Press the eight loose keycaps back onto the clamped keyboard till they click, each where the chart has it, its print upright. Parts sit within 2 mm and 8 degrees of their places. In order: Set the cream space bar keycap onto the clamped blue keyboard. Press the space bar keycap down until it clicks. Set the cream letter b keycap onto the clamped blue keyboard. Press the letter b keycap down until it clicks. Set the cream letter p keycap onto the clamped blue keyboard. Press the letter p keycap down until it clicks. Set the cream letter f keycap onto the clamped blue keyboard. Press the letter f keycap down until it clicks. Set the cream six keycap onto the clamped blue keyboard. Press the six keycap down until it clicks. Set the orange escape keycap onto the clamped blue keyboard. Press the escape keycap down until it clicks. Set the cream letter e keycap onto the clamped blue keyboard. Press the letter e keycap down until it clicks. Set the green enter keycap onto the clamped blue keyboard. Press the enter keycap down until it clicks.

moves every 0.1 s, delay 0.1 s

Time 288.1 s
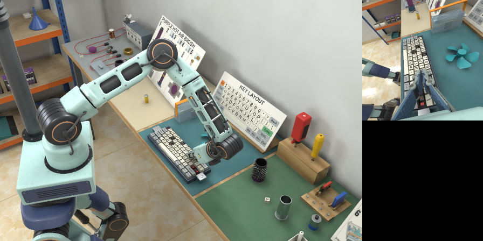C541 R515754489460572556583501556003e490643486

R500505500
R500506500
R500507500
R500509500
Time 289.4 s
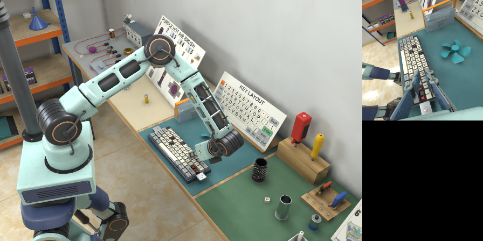C541 R519750486467577555589506545024e487638487

R529492480484530500500e487489511
R529495479486531499500e489492510
R530497479488532498500e490495510
R530499479489532497500e491498511
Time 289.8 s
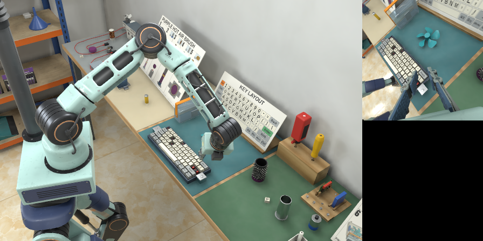C541 R531745477489589545599511502032e482633491

R530500479491533496500e492499511
R530501479492533495500e492501511
R530501480494533494500e492502512
R529500480496533493500e494504511
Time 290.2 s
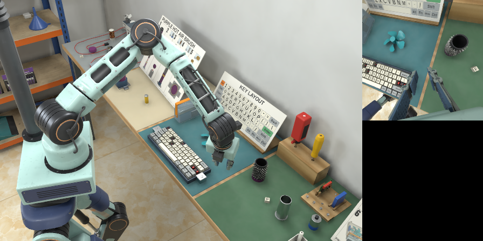C541 R544745468513594532588503454032e478633495

R529501480498533492500e495505511
R530501479499533490500e496507511
R530501480500533489500e497508510
R530502479502532488500e499510508
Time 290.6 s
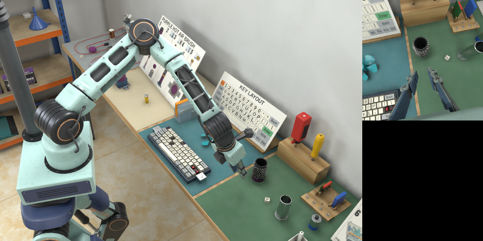C541 R557745459537592516555492417032e476635500

R530503480504531486500e501513507
R530504480505530485500e502516508
R526506483505526487500e504519508
R522508486505521488500
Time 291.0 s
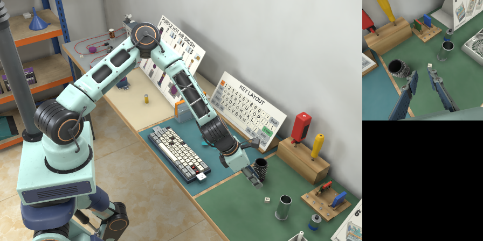C541 R570746450557582498509491401032e477640502

R518509490504516490500
R513510493503511492500
R507510496502507495500
R503508498501503497500
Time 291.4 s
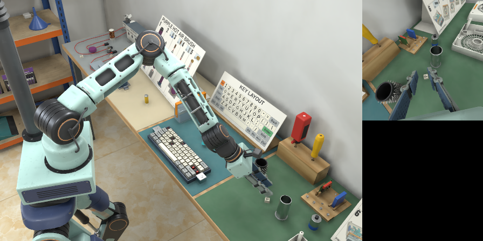C541 R578750445566574487482499402032e479649505

R501504500
hold
hold
hold
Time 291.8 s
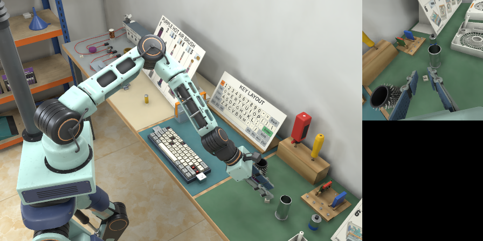C541 R579752445568572486480500402032e479652506

hold
R501504500
R502508500
R501511499
R500512499
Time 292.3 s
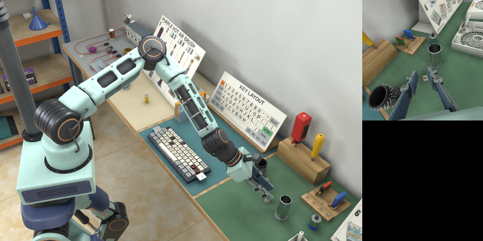C541 R579753445568572486480500402032e480653506

R500511499
R501510500
R500509500
R500506500
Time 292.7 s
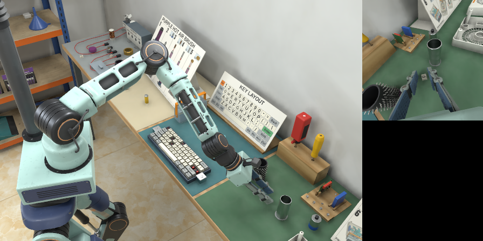C541 R579758444568572486480500402032e481658506

hold
R500501500
R500500500500500500475
R500500500
